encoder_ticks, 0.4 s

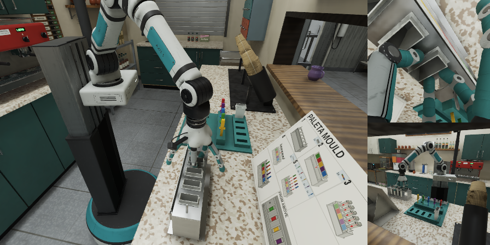R joints 47 38 93 3 48 -125, 463 -419 120, 3 2 -100, 24 97 2, 31, tips 0 -24 146, 90 -29 145, 13 19 146, -13 19 147, -89 -29 145. Torso joints 792. Base. Camera 403 -874 561, 3 84 -54, 100 -4 0
2583,2483,3110,2080,2591,624,31,0,-24,146,90,-29,145,13,19,146,-13,19,147,-89,-29,145,792,0,0,2048

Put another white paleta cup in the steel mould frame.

2568,2442,3115,2079,2627,642,36,0,-26,147,100,-32,140,15,21,146,-15,22,147,-100,-32,139,792,0,0,2048
